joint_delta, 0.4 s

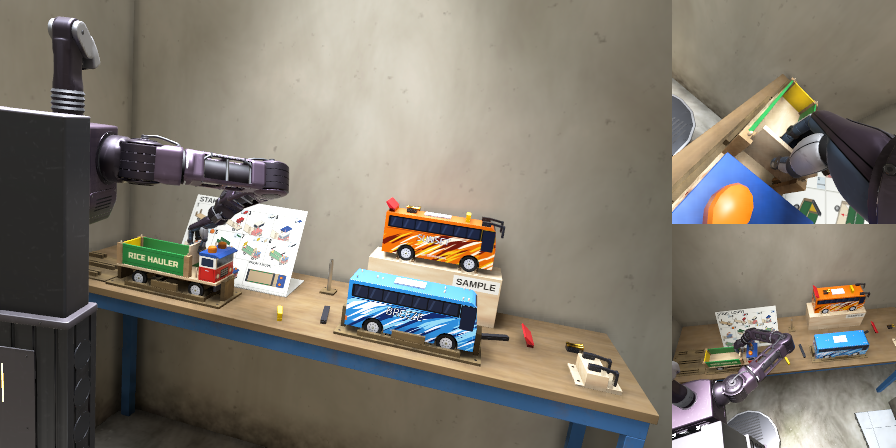R joints 84 63 -107 105 114 -39 -55, 436 -176 924, 2 3 -100, 20 98 4, 2, tips 13 32 105, 20 47 105, 6 46 106, -8 36 48, -18 35 43. Torso joints 713. Base. Camera -1009 -663 1358, 98 5 -20, 7 -99 11

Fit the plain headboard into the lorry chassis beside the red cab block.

R455483502471500528470498t501509497i499497499m500495498r500499501l500500500 B500500500
